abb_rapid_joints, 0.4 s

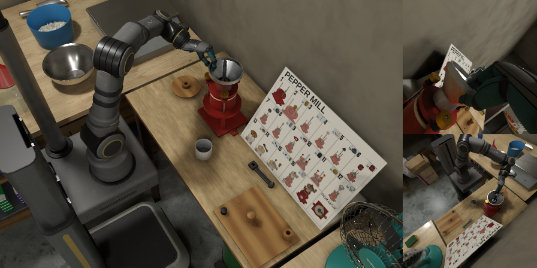R joints -7 16 30 105 -74 94 120, 469 46 241, 21 -51 -83, 37 -75 55, 0, tips 13 32 105, 17 42 105, 4 44 105. Torso joints 571. Base. Camera -64 -731 1183, 31 49 -81, 85 -53 0
MoveAbsJ [-7.3,15.6,30.2,104.8,-74.0,94.2,120.0], vmax, fine, tool0;
g_MoveTo 0.0;
Set_thumb [12.6,32.4,104.5];
Set_index [17.0,42.4,105.4];
Set_middle [3.6,44.0,105.1];
Set_torso [571.4];
Set_base [0.0,0.0,0.0];

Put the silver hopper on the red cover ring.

MoveAbsJ [-8.5,16.6,30.0,105.8,-76.0,95.8,122.6], vmax, fine, tool0;
Set_thumb [16.6,54.0,94.7];
Set_index [16.4,30.3,100.2];
Set_middle [3.9,38.1,101.6];
